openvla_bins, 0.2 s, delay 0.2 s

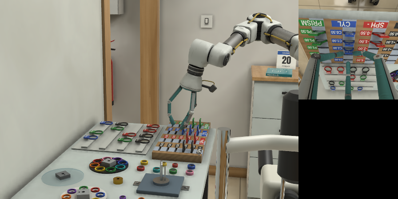R 116 94 1629, -25 93 28, -64 6 -77, 34, tips 0 -23 199, 21 12 200, -20 11 199. Base. Camera 542, 0 -97 -24

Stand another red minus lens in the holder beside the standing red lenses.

105 126 155 130 126 137 49 128 128 128 128 128 128 128 128 128 128 128 128
